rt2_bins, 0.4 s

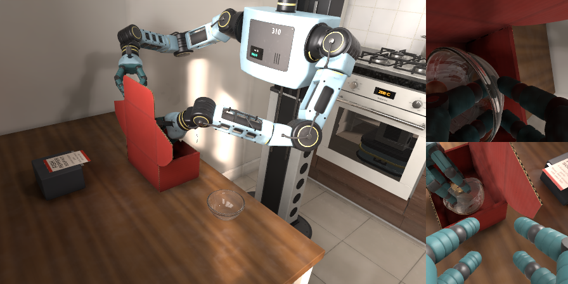R 511 -251 214, 32 63 -71, 89 -46 0, 31, tips 19 -23 132, 19 24 131, -19 24 131, -19 -24 131. L 501 -94 106, 27 -76 -59, -18 -64 75, 0, tips 19 7 129, 19 -7 130, -19 -6 130, -19 8 130. Base. Camera 949 720 588, -57 -67 -48, -78 62 6

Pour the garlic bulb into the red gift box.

0 128 128 128 128 128 128 184 128 128 128 128 128 128 128 128 128 128 128 128 133 138 129 85 146 149 254 128 128 128 128 128 128 128 128 128 128 128 128 128 128 128
